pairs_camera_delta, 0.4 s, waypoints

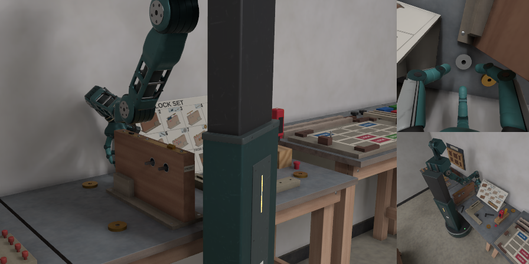R -280 103 1782, 1 98 18, -92 8 -39, 56, tips 0 -37 153, 32 18 153, -31 18 152. Base. Camera 592, 0 -97 -23

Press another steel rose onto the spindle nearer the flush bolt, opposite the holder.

position x=+1 y=+11 z=+1 rotation rx=+0.1 ry=-1.0 rz=-0.7 grip=-1 thumb thumb_x=+0 thumb_y=+1 thumb_z=+0 index index_x=+1 index_y=+0 index_z=+0 middle middle_x=+0 middle_y=+0 middle_z=+0 | base forward=+0 left=+0 turn_left=+0.0
